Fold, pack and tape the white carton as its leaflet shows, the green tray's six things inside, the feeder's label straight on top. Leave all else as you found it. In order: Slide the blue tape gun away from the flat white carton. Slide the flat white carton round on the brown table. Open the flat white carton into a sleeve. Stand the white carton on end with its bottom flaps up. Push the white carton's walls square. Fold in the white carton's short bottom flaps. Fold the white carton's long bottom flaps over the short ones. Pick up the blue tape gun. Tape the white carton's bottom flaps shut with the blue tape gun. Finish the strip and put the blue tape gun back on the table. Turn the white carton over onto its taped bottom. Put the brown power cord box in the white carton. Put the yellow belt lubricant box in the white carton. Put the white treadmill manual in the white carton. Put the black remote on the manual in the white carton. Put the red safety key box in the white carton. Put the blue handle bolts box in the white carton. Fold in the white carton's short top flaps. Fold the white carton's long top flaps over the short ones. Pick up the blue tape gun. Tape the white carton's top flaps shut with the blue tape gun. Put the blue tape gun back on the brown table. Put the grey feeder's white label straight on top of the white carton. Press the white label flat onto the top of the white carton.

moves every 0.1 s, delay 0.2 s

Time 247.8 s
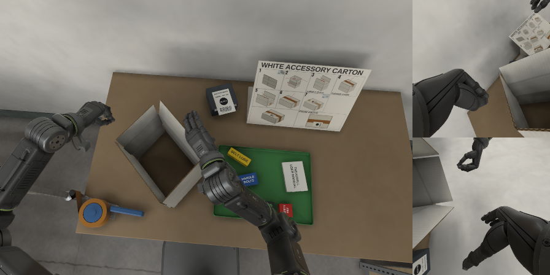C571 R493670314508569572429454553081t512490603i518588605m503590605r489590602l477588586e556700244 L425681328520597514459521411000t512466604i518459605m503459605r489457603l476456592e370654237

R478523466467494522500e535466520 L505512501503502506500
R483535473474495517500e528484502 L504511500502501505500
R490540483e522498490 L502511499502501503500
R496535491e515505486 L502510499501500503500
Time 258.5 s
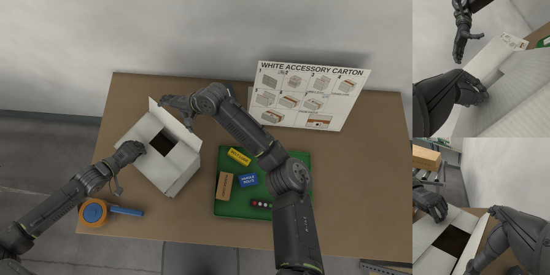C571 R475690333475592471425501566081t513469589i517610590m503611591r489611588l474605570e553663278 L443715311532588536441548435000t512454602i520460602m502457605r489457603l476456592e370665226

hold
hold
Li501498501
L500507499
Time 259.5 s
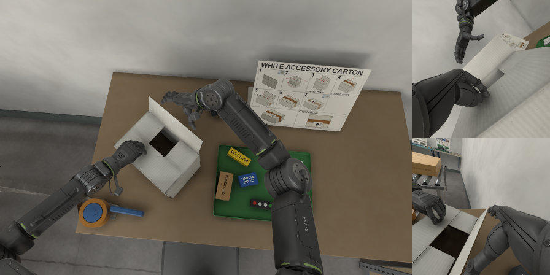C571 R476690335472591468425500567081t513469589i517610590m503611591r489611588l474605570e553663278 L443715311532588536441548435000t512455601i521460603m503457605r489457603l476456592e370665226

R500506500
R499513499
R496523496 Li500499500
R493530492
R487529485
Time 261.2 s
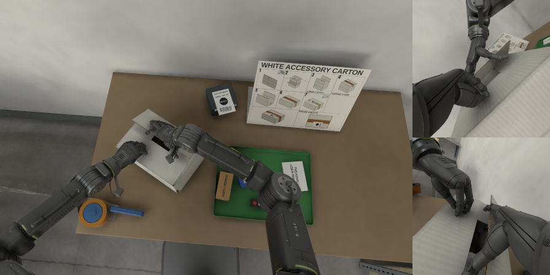C571 R461715318480597486428495569081t515469589i530607592m494622581r485616583l474605570e550677271 L443715311532588536441548435000t509457602i521459603m502449609r489457603l476456592e371666227

R502506500496498498500i484504495m508478511r504494505 Lt506478481i496518490
Rt496501500i497501499r502496503 Lt507485488i500516491m504517491
Rt499500500i499502499m501486506
R502505500t501500500m500486506r500498501
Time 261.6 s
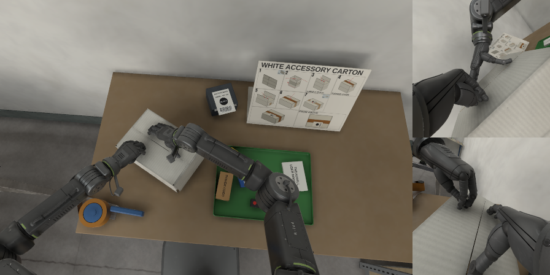C571 R460718318481597483426498567081t508469588i518608590m510609592r492610588l474605570e549678270 L443715311532588536441548435000t510444594i516465602m502456605r489457603l476456592e370666226

R502504500i498502499m499487506 L499507500
R503500501497500499500t502500500m498488505r499499501 L498502498t506487491i500513492m502512494
R504493502496500500500t502500500m497488505r498499501 L496495496500500501500t504493497i501509494m502509495
R508480506495500501500t503500501m496489505r498500500 L492481491501500500500t502500502i501506496m501507496
R511466510494500502500m496492504r497501499 L489466486t500507506i503501498m500505497
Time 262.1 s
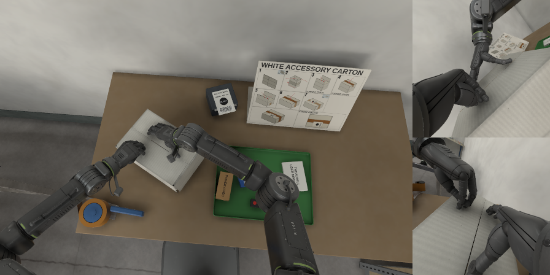C571 R460718318481597482425498567081t509469588i520609591m511608592r493609589l474605570e549678270 L443715311532588535441548434000t510445594i517465602m502457605r489457603l476456592e370665226

R516454514494500503500t502500500m496497502r498502499 L485453480t501514508i504496500m501502499
R519449517494500504500m497501501r499502499 L484449477t500516508i505495500m502501499
R518454516494500504500m498507497 L485454479m501500500
R515464514496500504500m498510495 L489464483500500499500
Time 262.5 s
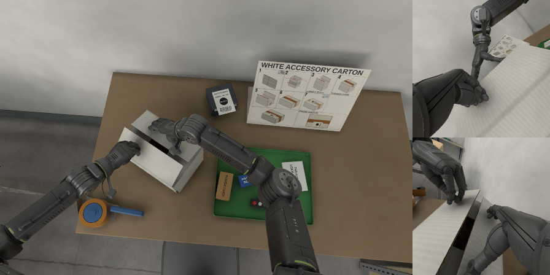C571 R463710321479595477425500567081t512469589i518610590m507599596r490610589l474605570e551674272 L439707308532588536441548435000t511447598i519465601m502458605r489457603l476456592e366658222

R510477509m498509495 L493477488i501498501
Lt497510504
L500495496500500500500m500499500
hold
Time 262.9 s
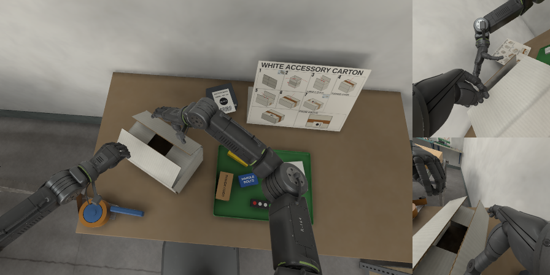C571 R467697325475593472425500566081t513469589i517610590m504608592r489611588l474605570e553669275 L435694303532588536442548435000t512452600i520462601m503459604r489457603l476456592e362645217

hold
hold
hold
hold
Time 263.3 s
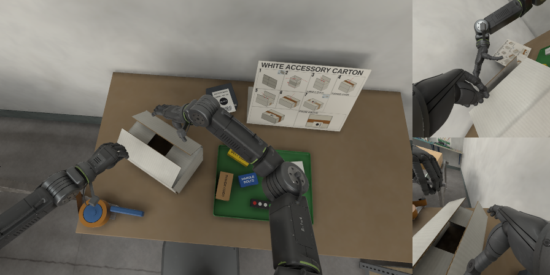C571 R468696326475593472425500567081t512469588i517610590m503611591r489611588l474605570e553668275 L434693302532588536442548435000t512453601i521461601m503460604r489457603l476456592e362643217

R501499498 L502500498
L503500497
R502499498
R502500498
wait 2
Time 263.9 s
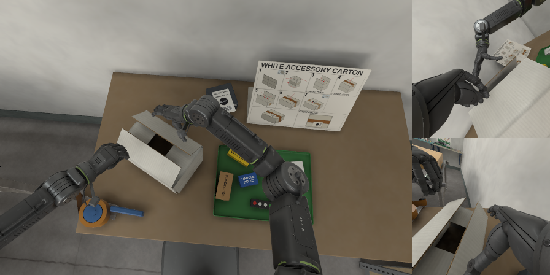C571 R468696326475593472425500567081t512469588i517610590m503611591r489611588l474605570e553668275 L435693302532588536442548435000t512453601i521461601m503460604r489457603l476456592e362643216

L501499499
hold
R502495498
R505489497502502500500
R511479495505505500500
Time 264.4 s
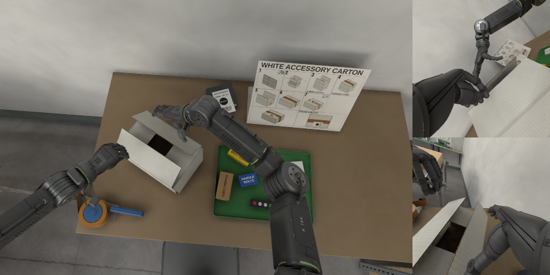C571 R468696326475593472425500567081t512469588i517610590m503611591r489611588l474605570e553668275 L435693302532588536442548435000t512453601i521461601m503460604r489457603l476456592e362643216

R520470491510509501500
R532466486516514501500 Li501499501
R545466481522520502500 Lt496509503
R558473476529526502500
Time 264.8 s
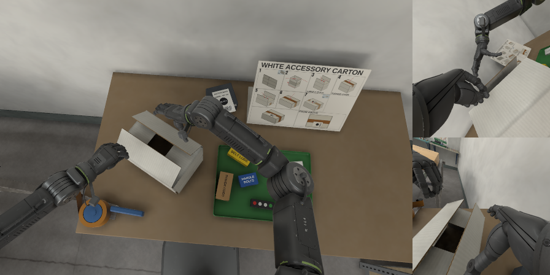C571 R470691325474594478428497570081t512469588i517610590m503611591r489611588l474605570e558668275 L435693302532588536442548435000t512453601i521461601m503460604r489457603l476456592e362643216

R568483471535530503500
R571494468538532503500
R569506468537532503500
R562519471534529503500e538535429
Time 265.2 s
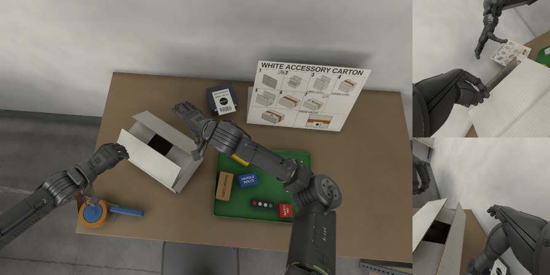C571 R487683320471595512448474582081t512469588i517610590m503611591r490611588l474605570e577671266 L435693302532588536442548435000t512454602i521461602m503460604r489457603l476456592e362643216

R552534476529525502500e526534430
R540547480523519501500e515530436
R529555485516514500500e506526446
R519553489511509500500e500521459
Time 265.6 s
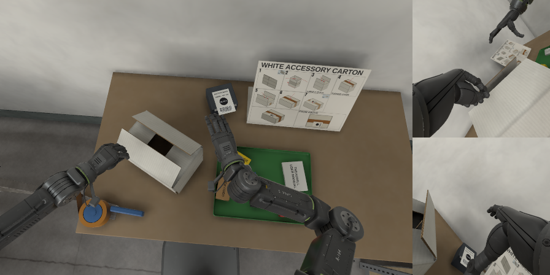C571 R507687313479582554477442578081t512469588i517610590m503611591r490611588l474605570e591682244 L435693302532587536442548435000t512454602i521461602m503460604r489457603l476456592e362643216

R512545492507506500500
R507531494
R504518496
hold
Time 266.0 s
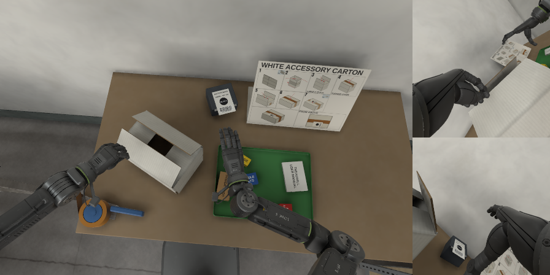C571 R515702310486572568487431571081t512469588i517610590m503611591r490611588l474605570e592689230 L435693302532588536442548435000t512454602i521461602m503460604r489457603l476456592e362643217

hold
hold
Lt497508502
Li500499500
